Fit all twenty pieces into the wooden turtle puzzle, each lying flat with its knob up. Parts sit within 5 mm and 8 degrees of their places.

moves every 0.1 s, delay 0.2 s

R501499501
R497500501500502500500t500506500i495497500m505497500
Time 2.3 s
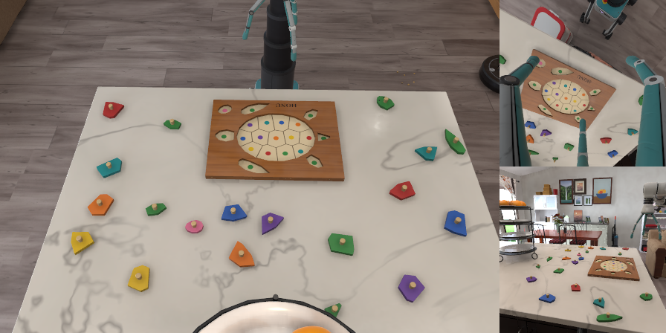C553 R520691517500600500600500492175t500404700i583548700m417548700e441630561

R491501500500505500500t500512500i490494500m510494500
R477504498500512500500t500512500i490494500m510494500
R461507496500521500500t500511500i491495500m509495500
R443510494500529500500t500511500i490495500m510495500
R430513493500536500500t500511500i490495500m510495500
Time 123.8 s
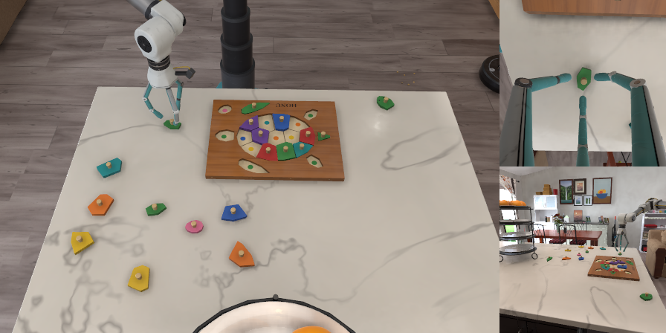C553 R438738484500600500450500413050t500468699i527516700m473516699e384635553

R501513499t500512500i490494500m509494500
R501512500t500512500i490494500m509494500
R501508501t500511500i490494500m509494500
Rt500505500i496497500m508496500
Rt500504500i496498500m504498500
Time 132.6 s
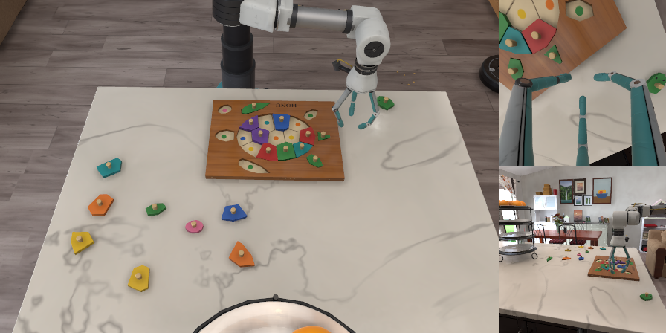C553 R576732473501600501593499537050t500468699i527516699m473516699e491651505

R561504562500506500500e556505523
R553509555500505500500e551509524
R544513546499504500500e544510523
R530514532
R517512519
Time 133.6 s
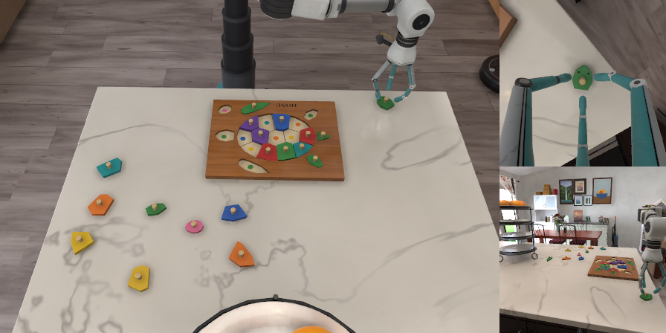C553 R612739508500600500596500527050t500468699i527516699m473516699e520655517

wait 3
R499498501
hold
hold
R499504501t500504500i496498500m504498500
R499510500501500500500t500510500i492495500m509495500
R499513500t500512500i490494500m510494500
R499511501t500512500i490494500m510494500
R499507501t500512500i490494500m510494500
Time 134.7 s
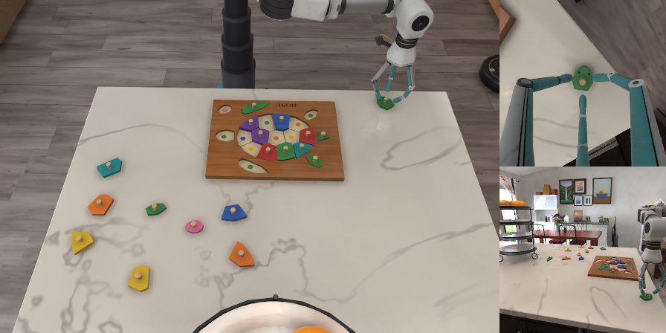C553 R612740508500600500596500527041t500473699i523514699m476514699e520656517

Rt500504498i495497498m506497498
Rt500514495i483490493m518490493
Rt500502500i498499500m502499500
Rt500509498i489494497m511494497
R499497502t500519493i475486489m524486489
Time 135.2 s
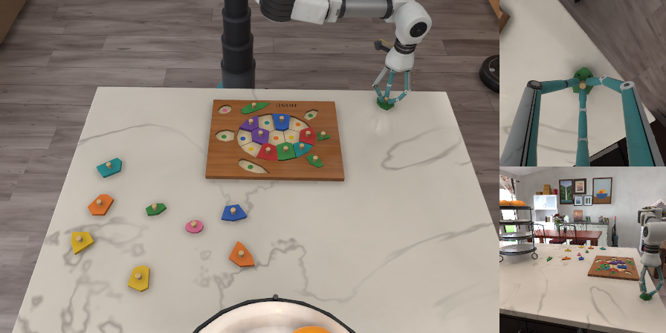C553 R612744508500600501596500527010t500488698i510506698m490506698e520658517

R499491502t500528487i465480480m535480480
R498481501t500525489i468482482m532481482
R490470499499499500500t500522491i470483484m530482484
R479463496499496500500t500521491m529482484
R461467491499492500500i471483485m530482484e459483478
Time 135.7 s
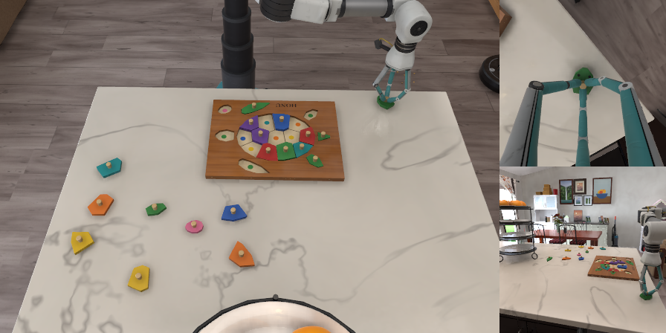C553 R612742508500600501596500527007t500491697i509506698m491506698e520657517

R444475486499489499500
R429487482499486499500
R421493480499485499500
R417497479499484499500
R415498479499483500500
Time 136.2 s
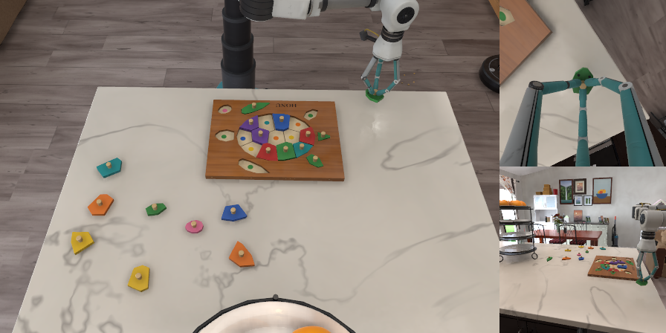C553 R596731503501600499593499537007t500491697i509506698m491506698e503651508

R415498480499483499500
R415498480499483499500
R415498479500483499500t500520492i470485484m531482483
R415498479500483499500
R415498479500483499500i468487484
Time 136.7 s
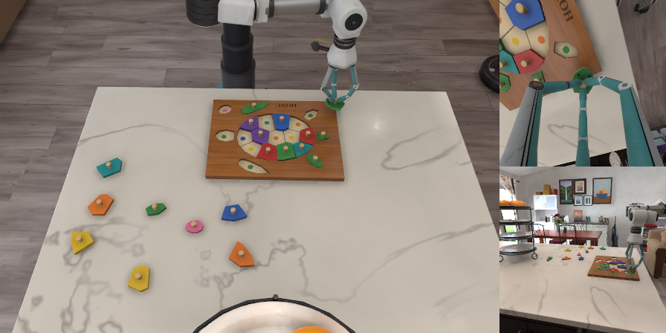C553 R563730494504600497582498557007t500492697i510503698m491506698e468650502

R415499479499483499500
R415498479499483499500
R415498479499484499500i468488484
R415498479500484499500e434489532
R415499478500484499500
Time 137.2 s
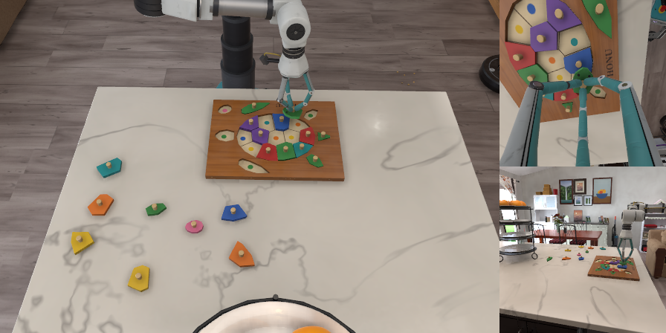C553 R529730484507600498566497575006t500492697i509504698m491506698e436645508

R417502479500483499500i467488484m531481483
R420506480500484499500
R431510483499486499500
R445513487499489499500
R463513492
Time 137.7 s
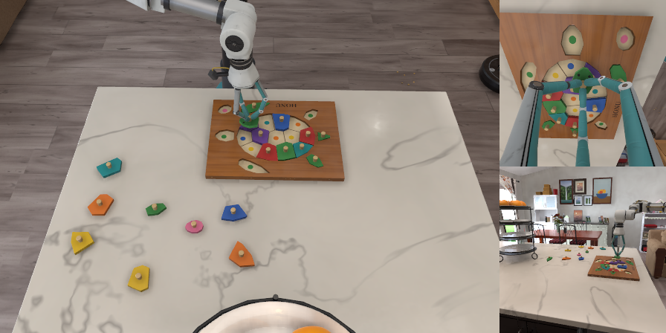C553 R496731475509600500548496588006t500492697i509505698m491506698e411641521

R479511496500496500500e492502507
R491507499500498500500
hold
Rt500519493i467489484m532482483
R500499501
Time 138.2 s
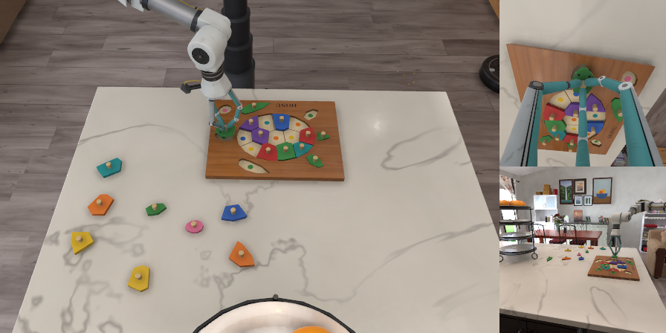C553 R481736471510599500538496592006t500492697i509505698m491506699e404640527

hold
hold
hold
Rt500517494i469488485m532484483
R501499501
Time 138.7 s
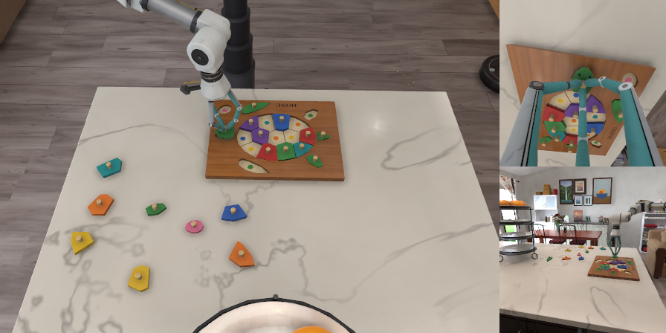C553 R481737471510599500538496592007t500492697i508506698m490506699e404640528

R502499501t500516494i471487485m532485483
Rt500515495i472488486m532486484
Rt500514495m532487484
Ri473488487
Rt499513495i473489487m531487485
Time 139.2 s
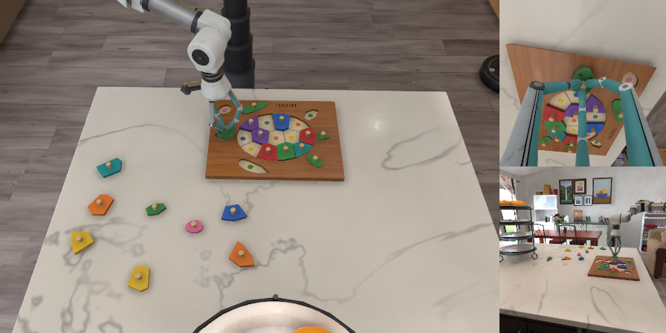C553 R481737470510599500538496592007t500492697i507507698m489505699e404640527

hold
R500499501500498499500i474489488m530488485
R499499500501496497500t499512495i475489488m530489485
R498499499502494494500t499512496
R497500498503492493500t499512496m531489485
R497500498503491493500t499513496i473488487m534486483
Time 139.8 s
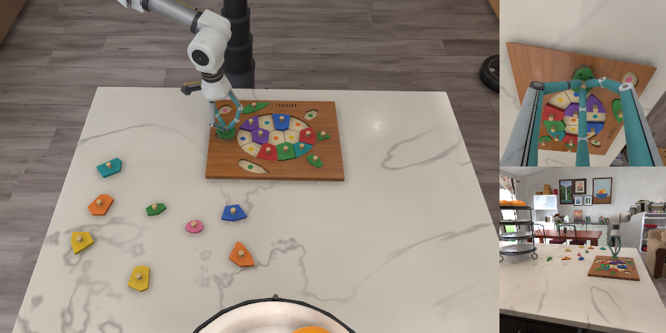C553 R481737470511599501536495593007t500492697i507507698m489506699e404640527

R498500498503491493500t499513495m533487484
R498500498502493494500
R499502499t499512496i474489488m532489485
R499504500501498498500
R500505501
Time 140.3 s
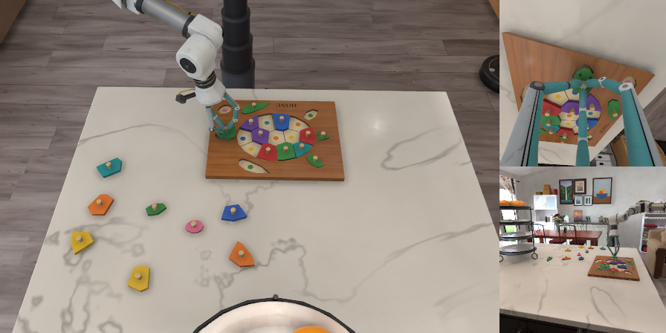C553 R481737469520598506525489596007t500492697i508507698m490506699e403641528

R499504501t499511496i475489488m531489485
R497503502
R496501502500500501500t499510496i476490489m530489486
R497501502500500503500
R499501502500500505500
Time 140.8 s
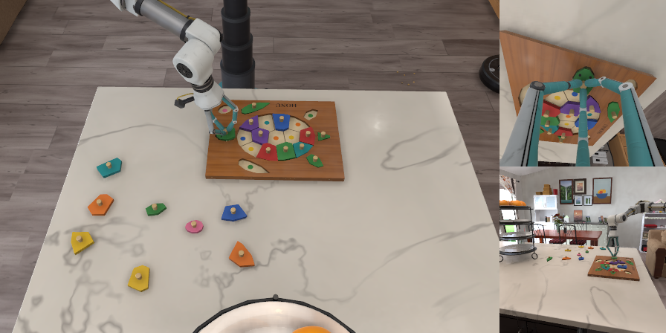C553 R480739469522597508523487596007t500492698i508506698m490507699e403641528

R502503501500500507500t499511496i474490488m531488485
R502504501500500507500t499511496i473489487m532487484
R503505502500500507500t499512496i472489487
R502505501500500506500
R498499501500500499500t499512496m533487484
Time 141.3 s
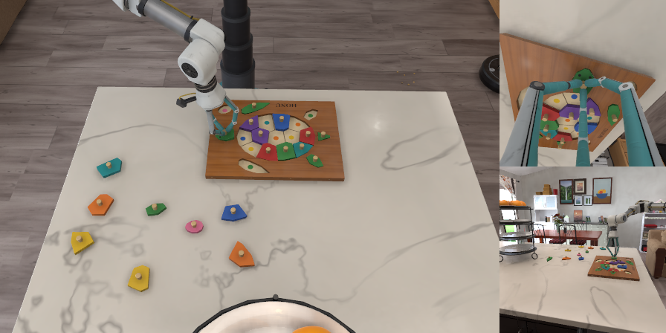C553 R480740469516598508524489596007t500492697i508506698m490507698e405641526

hold
hold
hold
Rt499512496m533487483
Rt499512496
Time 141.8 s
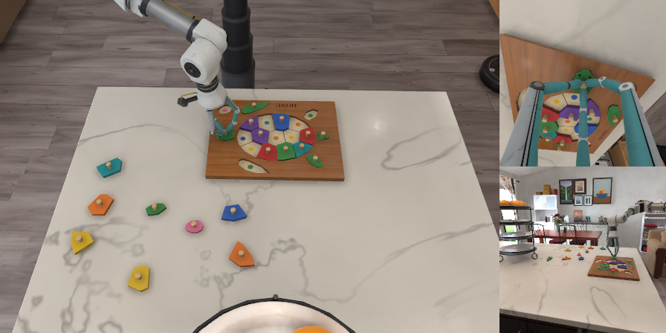C553 R480740469515599508524489596007t500492697i508507698m490507698e406641526

R499499502500500501500t499511496
R499496502t499511496
R500493501502500503500t499511496
R500491501507500504500t499511496i471488486m534487483
R501491500510500506500t499512496
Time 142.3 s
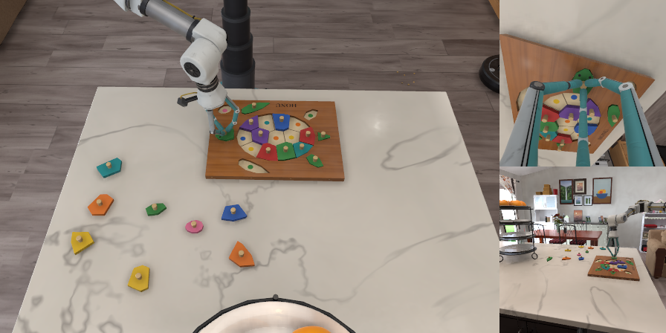C553 R480740469514599508524489596007t500492697i508507698m490507698e406640526

R502494501511500506500t499512496
R503496501509499505500t499512496i470489486m533486483
Rt499511496i470490486
Rt499511496i470491486m532486484
Rt499511496m531486484
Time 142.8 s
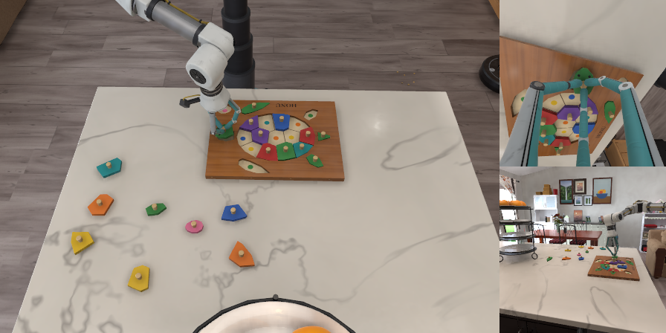C553 R480737470507598519525479595007t500492698i509505698m491508698e412641521

Rt499511497i471491487
Rt499511497i471492487
R500498501500501501500t499511497m532485484
R501498501499503503500t499510496m530486485
R502499501498506506500t499509496i473494488m528487486
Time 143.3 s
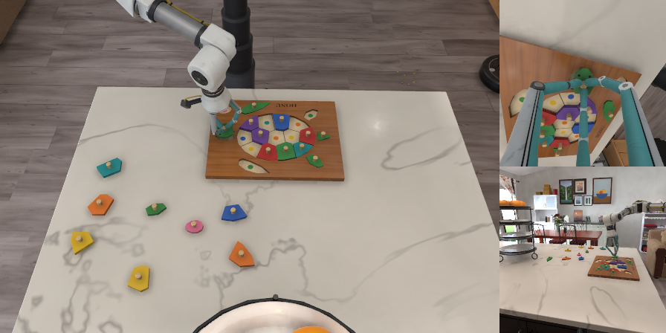C553 R480737470507598521525478594007t500492698i509506698m491508698e413641520

R503499502497508508500t499508497i474495489m527488487
R504499502497509509500t499508497
R504499502497510509500t499510497i471493488m532485484
R504499502497509509500t499511496i471493487m533484482
R502500501498507506500t499511496m532485484
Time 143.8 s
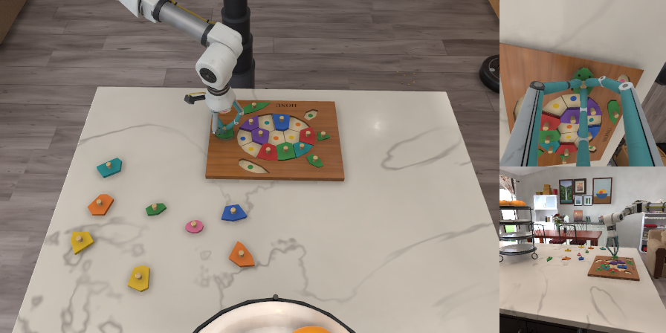C553 R480737470500598518535484592007t500492698i509506698m491507698e415641519

R501500501t499510496m530486485
R500502501t499510496
R499503501t499510496
R500503499t499511497i470493487m531485484
R500501498499500500500t499512496i469493486m533484482
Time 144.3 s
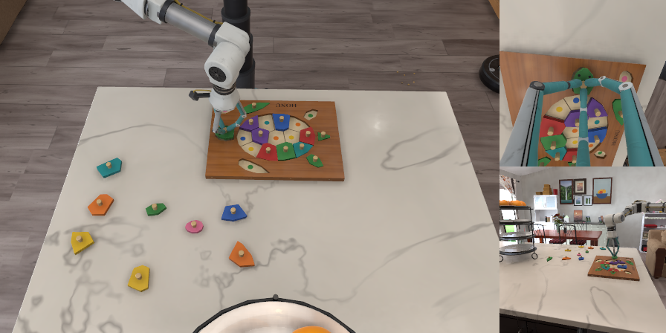C553 R481738469495599516543488590007t500492698i509506698m491507698e417641517

R500501498497500500500t499512496i468492486
R500501501495500499500t499511496i469493486m531485484
R499502503493500499500t499510496i470494487m530485485
R499502505492500498500
R499503505492500498500t499509497m529485486
